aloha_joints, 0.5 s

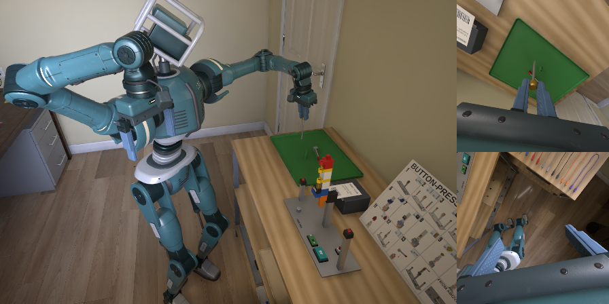R joints 2 132 25 99 -43 104 -156, 328 -351 547, 0 0 -100, 0 -100 0, 110. L joints 93 78 -85 113 -96 100 -78, 401 405 296, 7 16 -98, -93 38 -1, 14. Torso joints 458. Base. Camera 824 -741 916, -49 67 -56, 82 57 -4
[1.626, 1.364, -1.475, 1.980, -1.676, 1.737, -1.363, 0.13, 0.036, 2.299, 0.443, 1.719, -0.749, 1.823, -2.724, 1.00, 0.458, 0.000, 0.000, 0.000]

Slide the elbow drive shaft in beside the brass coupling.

[1.797, 1.110, -1.400, 1.971, -1.503, 1.925, -1.215, 0.00, 0.035, 2.303, 0.445, 1.711, -0.745, 1.829, -2.727, 1.00, 0.456, 0.000, 0.000, 0.000]
